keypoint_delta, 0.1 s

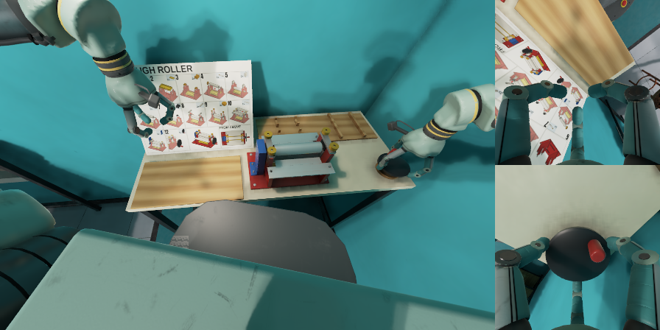R 515 475 329, 0 100 0, 98 0 18, 92, tips 0 -54 146, 48 27 146, -47 26 146. L -257 316 346, 1 100 0, -13 0 -99, 35, tips 0 26 133, 22 -13 132, -22 -13 133. Base. Camera 514, 0 82 57, 100 0 0

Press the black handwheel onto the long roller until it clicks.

R486470502514499503485499498t500528495i462479490m536480490 L500500500499500495500500504t500500500i500500500m501500500 B500500500
